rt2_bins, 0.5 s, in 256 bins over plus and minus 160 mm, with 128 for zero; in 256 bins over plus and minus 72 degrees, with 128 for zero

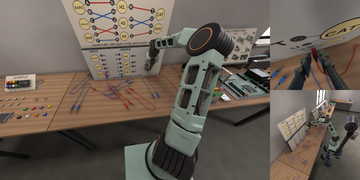R 693 -86 109, 39 1 -92, -1 -100 -1, 26. Base. Head -7 47. Camera -1 125 593, 67 -9 -73, -13 -99 0

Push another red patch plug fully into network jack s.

0 99 127 145 128 129 123 207 128 128 128 128 128
